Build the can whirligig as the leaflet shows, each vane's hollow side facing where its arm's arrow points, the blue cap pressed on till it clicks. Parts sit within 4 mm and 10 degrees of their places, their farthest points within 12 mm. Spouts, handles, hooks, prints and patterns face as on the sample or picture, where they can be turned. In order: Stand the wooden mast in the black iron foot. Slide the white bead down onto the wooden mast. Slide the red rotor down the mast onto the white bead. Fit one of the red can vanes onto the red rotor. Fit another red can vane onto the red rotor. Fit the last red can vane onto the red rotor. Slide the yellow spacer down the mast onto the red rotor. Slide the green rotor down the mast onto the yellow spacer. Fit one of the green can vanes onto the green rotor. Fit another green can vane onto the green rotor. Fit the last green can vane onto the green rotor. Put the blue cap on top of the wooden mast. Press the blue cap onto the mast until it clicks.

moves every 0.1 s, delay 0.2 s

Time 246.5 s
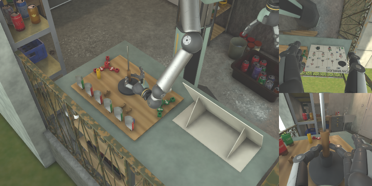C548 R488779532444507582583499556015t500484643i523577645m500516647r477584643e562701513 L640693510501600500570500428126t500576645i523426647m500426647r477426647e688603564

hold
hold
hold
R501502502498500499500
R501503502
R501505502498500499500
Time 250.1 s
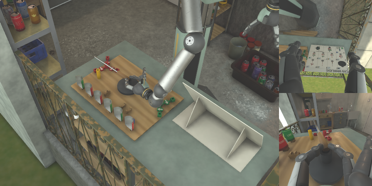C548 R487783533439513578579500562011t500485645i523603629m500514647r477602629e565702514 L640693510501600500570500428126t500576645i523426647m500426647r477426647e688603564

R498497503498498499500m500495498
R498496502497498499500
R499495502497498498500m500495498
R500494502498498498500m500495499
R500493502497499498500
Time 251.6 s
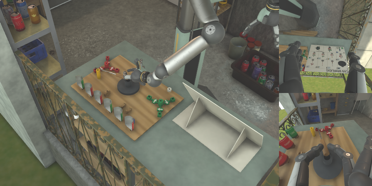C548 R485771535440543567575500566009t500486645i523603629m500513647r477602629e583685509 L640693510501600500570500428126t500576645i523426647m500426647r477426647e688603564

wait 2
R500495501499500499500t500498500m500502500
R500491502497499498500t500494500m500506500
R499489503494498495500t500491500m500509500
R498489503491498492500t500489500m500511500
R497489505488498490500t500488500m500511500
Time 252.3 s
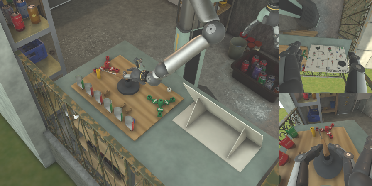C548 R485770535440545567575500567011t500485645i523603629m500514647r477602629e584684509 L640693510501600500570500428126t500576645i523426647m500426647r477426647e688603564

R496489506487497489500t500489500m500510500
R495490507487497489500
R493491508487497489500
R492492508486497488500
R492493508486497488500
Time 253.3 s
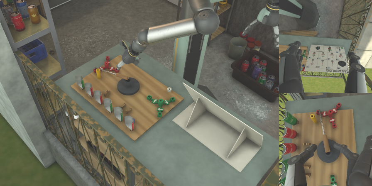C548 R479762540461587531568504574046t500467645i523603629m500531647r477602629e569665501 L640693510501600500570500428126t500576645i523426647m500426647r477426647e688603564

R491502509488497488500
R492503508488497487500
R493504507487496487500
R493505508487496488500
R493506508488497488500
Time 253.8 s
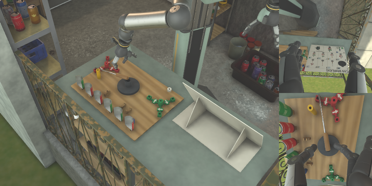C548 R474763544481598508565506576046t500467645i523603629m500531647r477602629e538659501 L640693510501600500570500428126t500576645i523426647m500426647r477426647e688603564

R494506506488497487500e440492530
R494507506488497487500e440488536
R495508506488497487500e443490541
R495509506488497487500e448494546
R497509505488497487500e453498549
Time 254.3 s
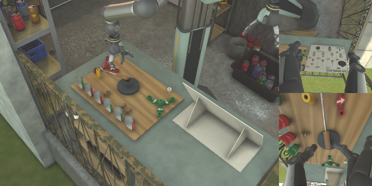C548 R471768546508598482561510578046t500467645i523603629m500531647r477602629e505656516 L640693510501600500570500428126t500576645i523426647m500426647r477426647e689602564

R496509505488497487500e458501553
R497509504488497487500e461507556
R498510504488497487500
R498510503490497488500
R498510503491497489500
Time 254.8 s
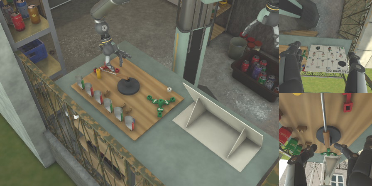C548 R469773548533587462559512580046t500467645i523603629m500531647r477602629e481655543 L640693510501600501570500428126t500576645i523426647m500426647r477426647e689603564

R499510502494498493500
R500509502497500497500
R501505501499500499500
hold
hold
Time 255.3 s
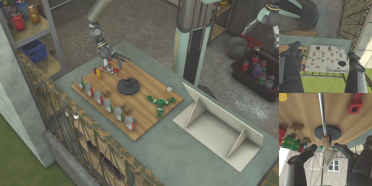C548 R468779548548574453558514580046t500467645i523603629m500531647r477602629e472664566 L639693510501600500570500428126t500576645i523426647m500426647r477426647e689603564

hold
hold
hold
R503502499t500502500m500498500
R507506496500500501500t500505500m500495500
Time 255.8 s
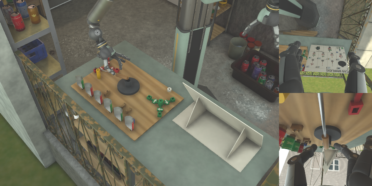C548 R468780548548574453558514580046t500467645i523603629m500531647r477602629e472665567 L640693510501600501570500428126t500576645i523426647m500426647r477426647e689603564

R509510494t500508500m500491500
R510512494t500511500m500489500
R508511495t500512500m500489500
R506507496t500512500m500493500
R503503498t500506498i500498501m500491497r500499501
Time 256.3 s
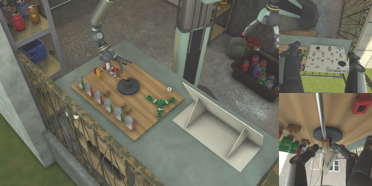C548 R472784546548574453558514580031t500474645i523603629m500523647r477602629e472666567 L640693510501600500570500428126t500576645i523426647m500426647r477426647e688603564

Rt500512495i500495505m500479491r500495504
Rt500519491i500494505m500468483r500494505
R501499501t500520491i500494505r500494505
Rt500521490i500494505m500468483r500494505
Ri500493505r500493505
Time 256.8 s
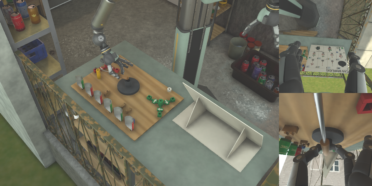C548 R473786544548574453558514580017t500482644i523600632m500516646r477600631e472666567 L640693510501600500570500428126t500576645i523426647m500426647r477426647e688603564

Rt500520491i500493505r500493504
Ri500494504r500493504
Ri500494504r500493504
Rr500493504
Rr500493504
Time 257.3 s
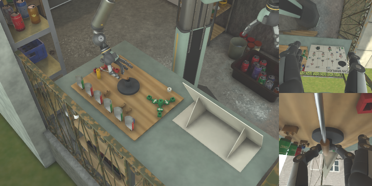C548 R473786544548574453558514580016t500482644i523589640m500516646r477589639e472666567 L640693510501600500570500428126t500576645i523426647m500426647r477426647e689603564

Rr500494503
hold
R501494501
R501488501500501501500
R501485501501501502500
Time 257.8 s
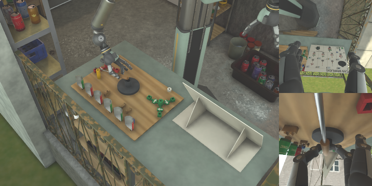C548 R473786544548574453558514580016t500482644i523585642m500516646r477580644e472666567 L640693510501600500570500428126t500576645i523426647m500426647r477426647e689603564

R501484501502501503500
R501485501505502505500
R502486500508504509500
R502487500510504511500e519476456 Le497500499
R502488501511505512500e523477457
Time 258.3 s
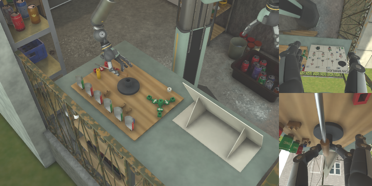C548 R473779544542579455559513579016t500482644i523585642m500516646r477579644e475660556 L640693510501600500570500428126t500576645i523426647m500426647r477426647e689603564

R502487500511505513500e527477458
R502488502512505513500e530479460
R502488500512505512500e533480462
R503488500512505512500
R504488499512505512500
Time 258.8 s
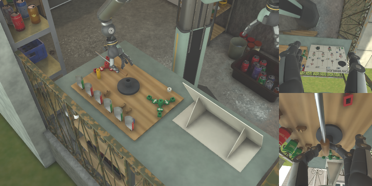C548 R473773544519594470564512576016t500482644i523585642m500516646r477579644e488647532 L640693510501600500570500428126t500576645i523426647m500426647r477426647e688602564

R504488498513505511500
R504489498513505511500
R505489498513505511500
R507490497513505511500
R507491496513506511500
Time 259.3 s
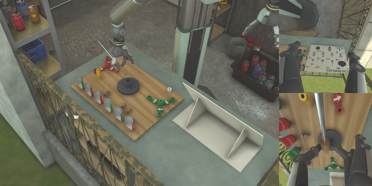C548 R474768543496600492569509572016t500482644i523585642m500516646r477579644e510638514 L640693510501600500570500428126t500576645i523426647m500426647r477426647e688603565

R508491496514506511500
R508492496514505511500
R509494495514505511500
R509496495514505510500
R509498494514505510500
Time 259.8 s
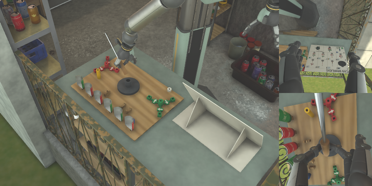C548 R478763541476595519574506567016t500482644i523585642m500516646r477579644e537636503 L640693510501600500570500428126t500576645i523426647m500426647r477426647e688603565

R510500493514505510500
R510501494514506509500e532523497
R509503494514506509500e531529498
R508505494515505509500e528534499
R508507495515505509500e521537501
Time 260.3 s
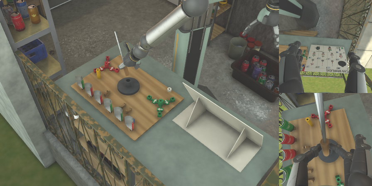C548 R482762538463581545580503560016t500482644i523585642m500516646r477579644e558645500 L640693510501600500570500428126t500576645i523426647m500426647r477426647e688602565

R507508497514505508500e515537503
R506509498514505507500e508538504
R503509499512504506500e503534505
R501507499508502505500e500527504
R501507501504501503500e499519503
